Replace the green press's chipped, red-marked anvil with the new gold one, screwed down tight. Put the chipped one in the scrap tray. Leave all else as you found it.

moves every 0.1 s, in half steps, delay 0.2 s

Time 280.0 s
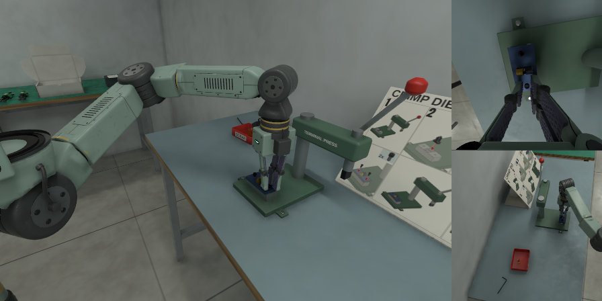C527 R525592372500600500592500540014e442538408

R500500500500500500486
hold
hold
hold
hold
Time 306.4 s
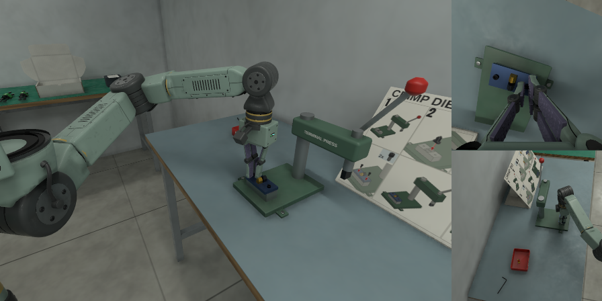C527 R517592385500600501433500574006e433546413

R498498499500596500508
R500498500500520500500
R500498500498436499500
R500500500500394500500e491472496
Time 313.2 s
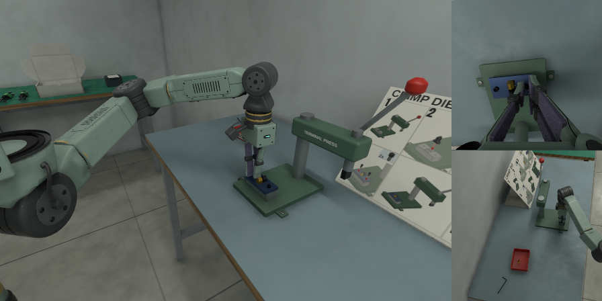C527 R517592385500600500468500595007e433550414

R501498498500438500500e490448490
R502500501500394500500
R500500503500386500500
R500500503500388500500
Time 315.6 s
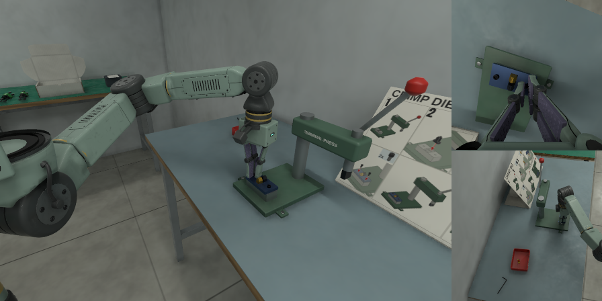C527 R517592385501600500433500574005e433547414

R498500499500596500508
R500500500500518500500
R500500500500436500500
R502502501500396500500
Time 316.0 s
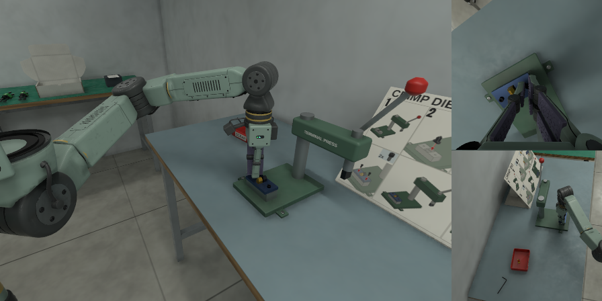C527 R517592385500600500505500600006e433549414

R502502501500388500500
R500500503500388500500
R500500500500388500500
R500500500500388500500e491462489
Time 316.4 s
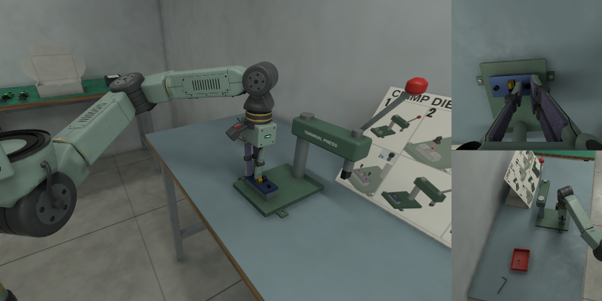C527 R517592385500600500446500584014e432544413

R500500500500388500492e493468490
R500500503500386500500e498496499
R502500501500404500500
R500500500500480500500
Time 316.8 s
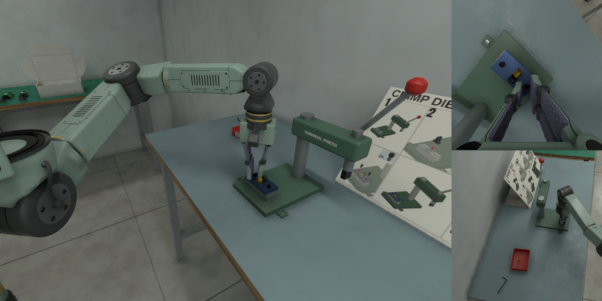C527 R517592385500600500401500516012e431537411

R500498500500564500500
R501498498498604499500
R500498497498614499500e503520507
R500498497500614500500
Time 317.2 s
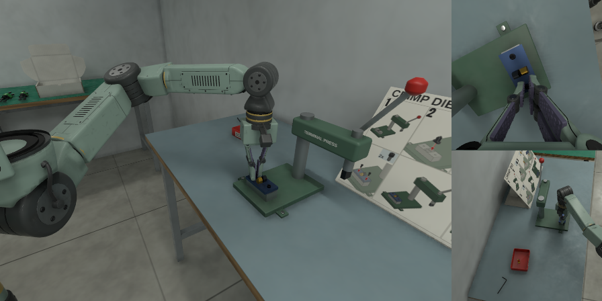C527 R517592385500600500400500499007e431540411

R498498499500614500500
R498498499500610500500
R498498499500612500500
R498498499500614500500
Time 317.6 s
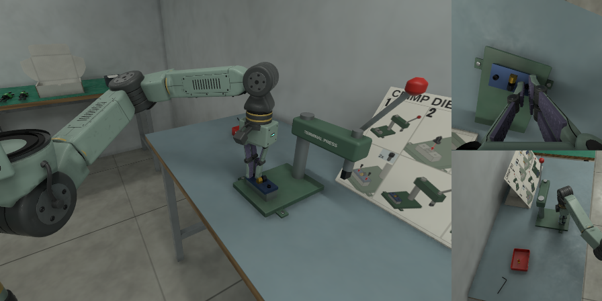C527 R517592385500600500433500574007e433545413

R498498499500600500507
R500498500500522500500
R500498500498436499500
R502500501500394500500
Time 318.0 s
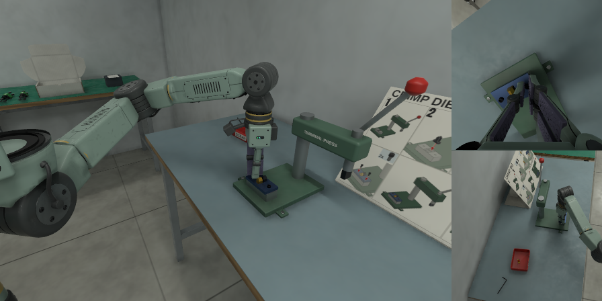C527 R517592385500600500505500600007e434550414

R502502501500390500500
R500500500500390500500
R499500502500388500500e491466491
R502500501498388499500
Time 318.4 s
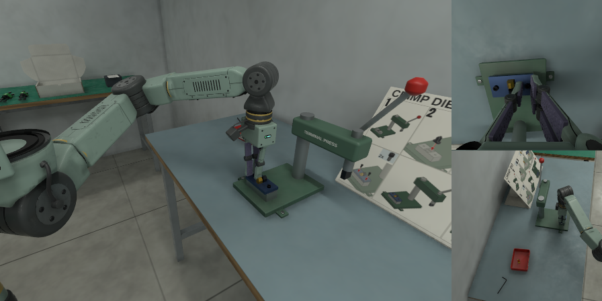C527 R517592385500600500446500584014e433546413

R502500501498386499493
R499500502500388500500
R499500502500396500500e500492497
R500498500500434500500e502510504
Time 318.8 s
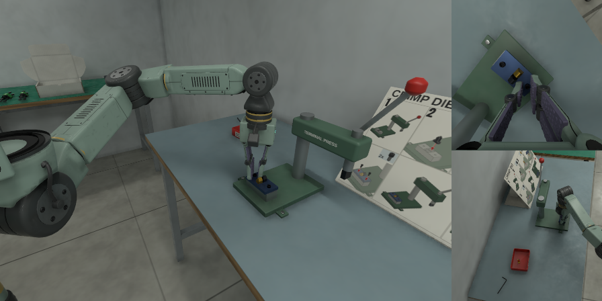C527 R517592385500600500401500516013e431540411

R498500499500476500500
R498500499500496500497
hold
R498500499500510500500
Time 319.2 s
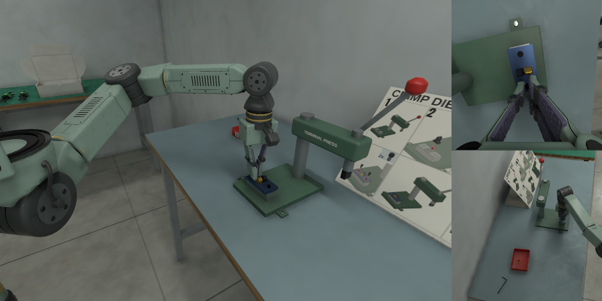C527 R517592385500600500406500467006e431539411

R498500499500548500500
R501500498499590502500
R500500497499610502500
R500500497500614500500
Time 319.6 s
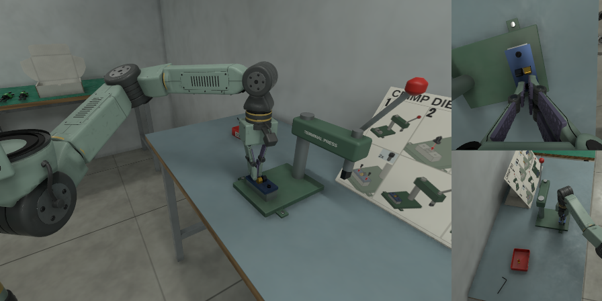C527 R517592385501600500402501480005e431540412

R498500499500614500500
R498500499500614500500e505520503
R498500499500612500500e498496499
R498500499500612500500
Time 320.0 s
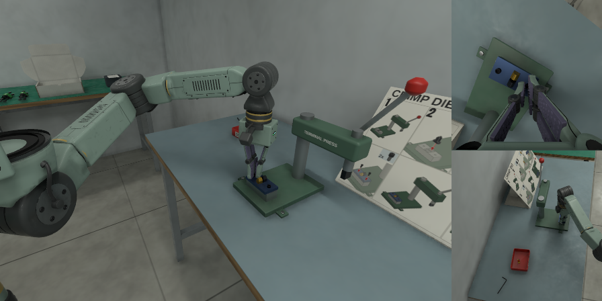C527 R517592385500600500419500558005e433547413

R498500499500614500500
R500500500500598500508
R500500500500520500500
R502502501500436500500
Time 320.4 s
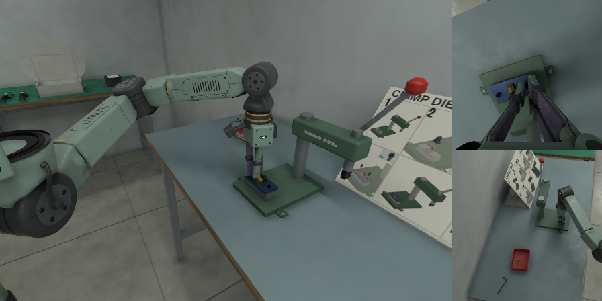C527 R517592385500600500489500599005e433549414

R502502501500394500500
R500500500500386500500
R500500500500384500500e491464491
R500500503500386500500
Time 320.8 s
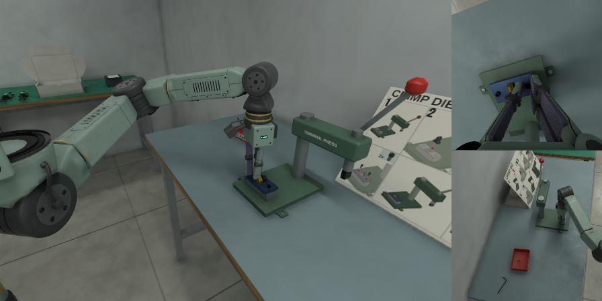C527 R517592385500600500466500594014e433547413

R500500503500388500500
R500500500500388500486
R500500500500388500500
R500500500498394499500e497498500
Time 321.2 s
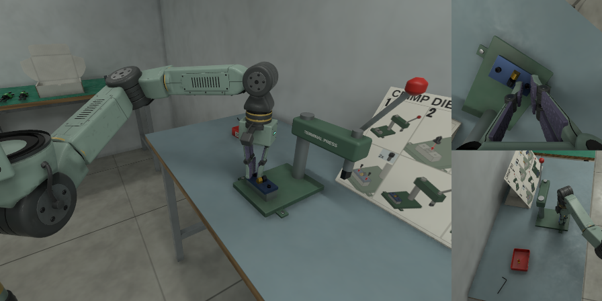C527 R517592385500600500407500537014e431540412

R499500502498434499500
R498500499500476500500
hold
hold
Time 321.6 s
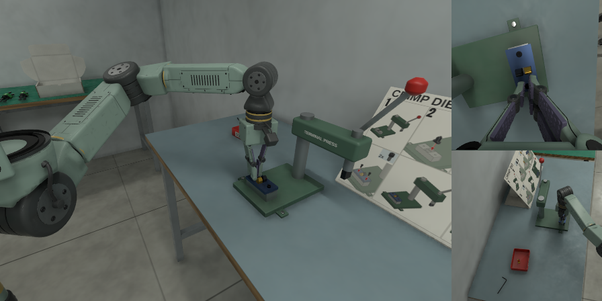C527 R517592385500600500405500468006e431538411

R498500499500538500500
R500500500500572500500
R501500498499584502500
R498500499499578502500
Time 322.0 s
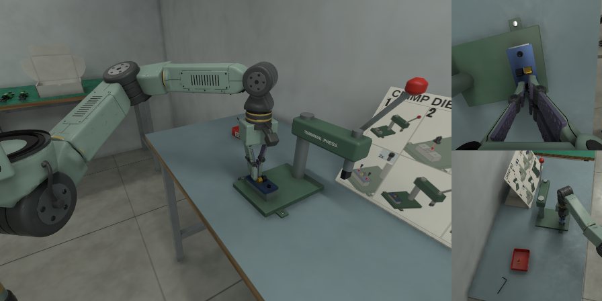C527 R517592385501600500403501475005e431538411

R498500499500550500500
R500500500500520500500
hold
hold
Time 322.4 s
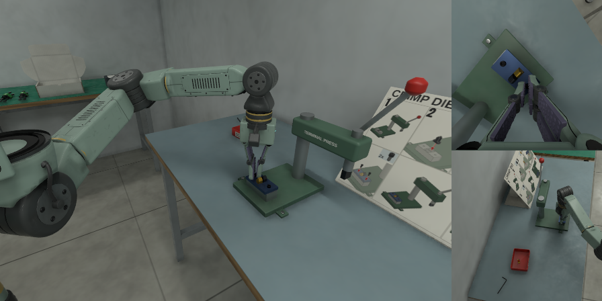C527 R517592385500600500404500527005e432543413

R498500499500536500500
R498500499500570500500
R498500499500584500500
R498502499500578500500
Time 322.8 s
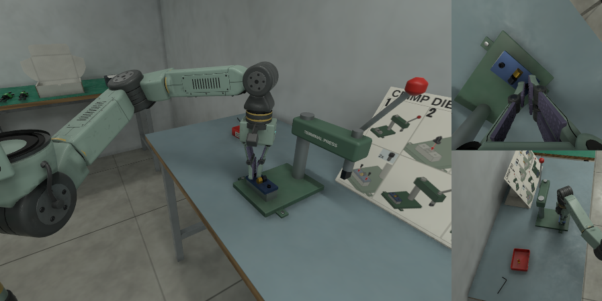C527 R517592385500600500407500537005e432544413

R500502500500552500500
hold
hold
hold
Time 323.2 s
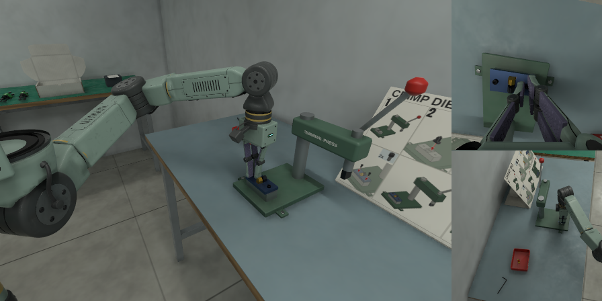C527 R517592385500600500438500579007e433548414

R499502502500514500512
R498502503500528500500
R497502505500534500500e496492499
R497502508502536501500e492480497
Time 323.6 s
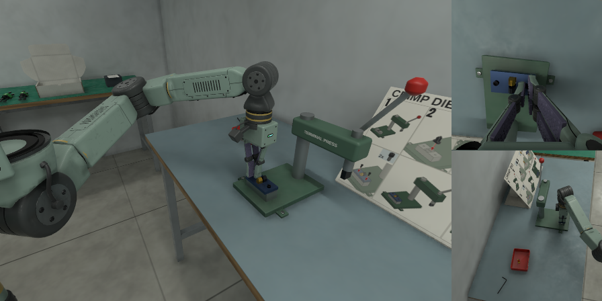C527 R517592385500600500443500582005e433548414

R497502508502550501500e494488498
R498502506502562501500
R501502506500568500500
R502500504500564500500
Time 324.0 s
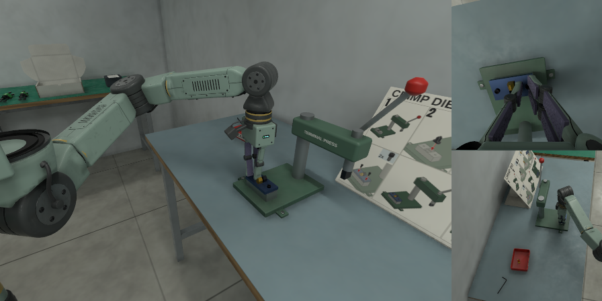C527 R517592385500600500470500595015e433547413

R500496500500542500500
R500492500
R500488500
R500488500500500500500
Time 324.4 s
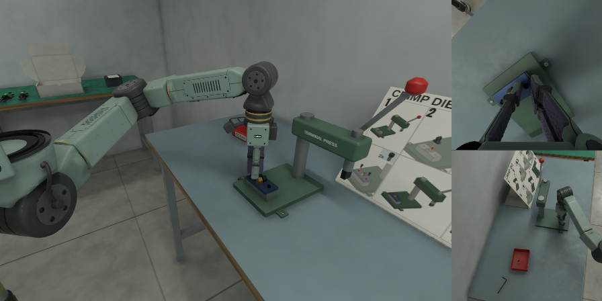C527 R517591386500600499512501599018e433549414

hold
R500498500
hold
hold
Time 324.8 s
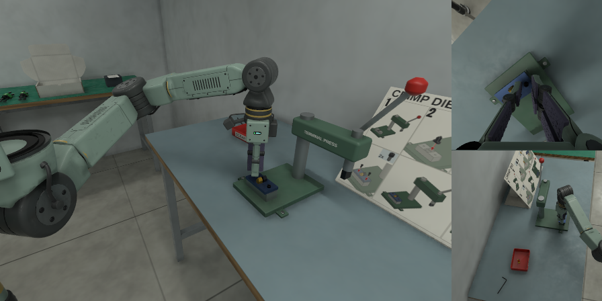C527 R517589386500600500513500599018e433548414

R500480500
R498460499501500498540
R495452497502496497540
R489454495503492492540
R483458490503484485540
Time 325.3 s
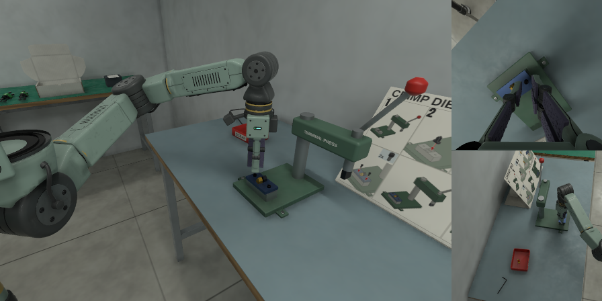C527 R517585385501600500513500599019e433546413

R475462487505478479539
R473462486506476477500
R473462486506476477500
R472464485506476477500
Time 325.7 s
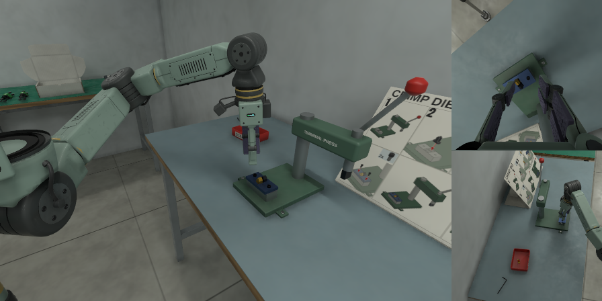C527 R513576383511599504502496600049e427542413

R472464485507476476500
R472464485505478476500
R473466486505478479500
R480474491504482483500
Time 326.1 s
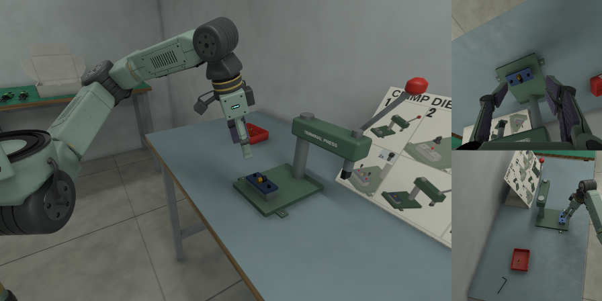C527 R507568380527596513483492598070e415537413

R486482492504488488500
R494492498
hold
R500500500
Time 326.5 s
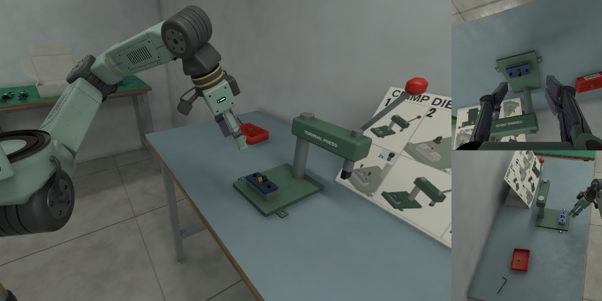C527 R503562378537591520469492595070e408534412

hold
hold
hold
hold
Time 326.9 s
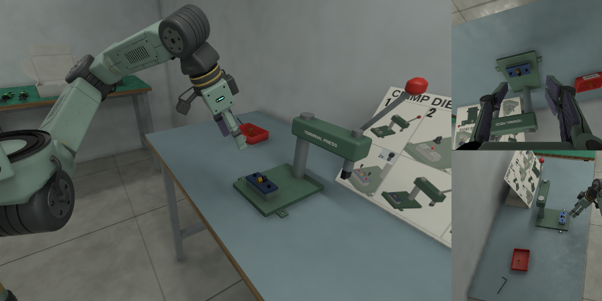C527 R503562378537591520469492595070e407534412

hold
hold
hold
hold
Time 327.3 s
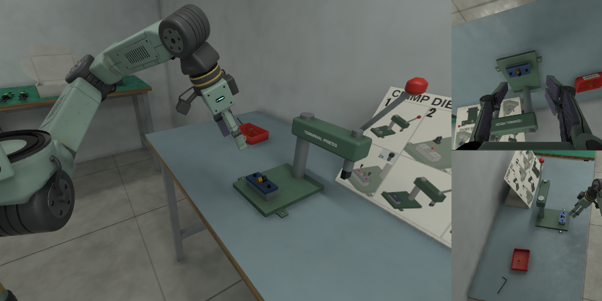C527 R503562378537591520469492595070e407534412

hold
hold
hold
hold
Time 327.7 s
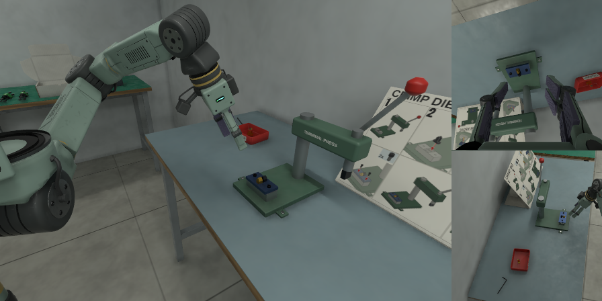C527 R503562378537591520469492595070e407534412

done
